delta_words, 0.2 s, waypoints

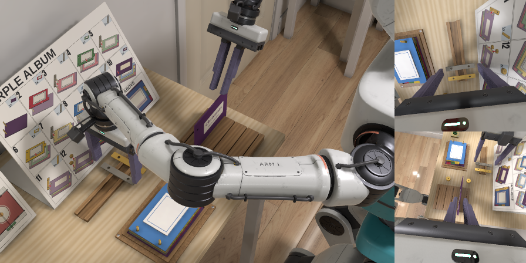R 55 942 909, -28 86 -42, -84 0 55, 18. L -190 1051 754, 0 100 0, -84 0 55, 108. Base. Camera 1915, 0 77 63, 100 0 0

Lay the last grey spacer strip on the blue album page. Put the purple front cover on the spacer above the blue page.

R down 13 away 1 tipaway 0 L down 8 near 1 B500500500
